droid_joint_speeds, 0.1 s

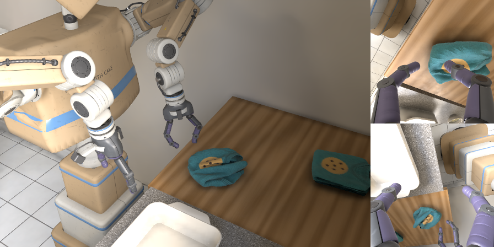R joints 138 37 -120 125 -60 28 15, 331 -218 1085, 4 13 -99, -96 28 0, 106, tips 0 -62 146, 0 61 146. L joints 123 -2 -119 115 -57 8 65, 345 82 991, 20 3 -98, 73 66 17, 41, tips 0 29 146, 0 -29 146. Torso joints 543. Base. Camera 817 -706 1720, -42 70 -58, 86 51 0

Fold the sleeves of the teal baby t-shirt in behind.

[0.00, 0.00, 0.00, 0.01, 0.00, 0.00, 0.00, 0.16, 0.000, 0.000, 0.000, 0.000, 0.000, 0.000, -0.03, -0.08, 0.01, -0.16, 0.04, 0.01, -0.20, 0.67, 0.000, 0.000, 0.000, 0.000, 0.000, 0.000, 0.000, -0.006, -0.010, 0.16]
